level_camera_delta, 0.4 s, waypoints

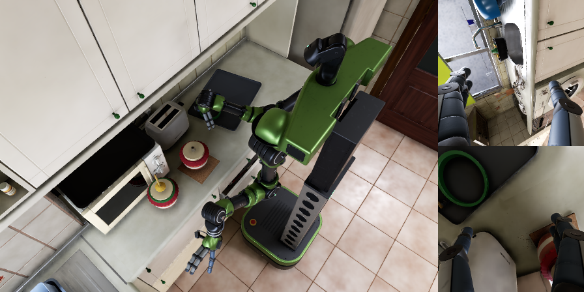R -140 1350 1040, 3 100 -1, 50 -3 -87, 126, tips 0 -75 145, 12 74 146, -12 74 146. L -131 1280 237, -40 33 -85, 43 89 15, 126, tips 0 75 145, 12 -74 147, -12 -74 147. Base. Camera 2382, -4 84 53, 100 5 0

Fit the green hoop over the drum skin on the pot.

R520577649502486503500t500500500i500501500m500499500 L500500500 B500500500
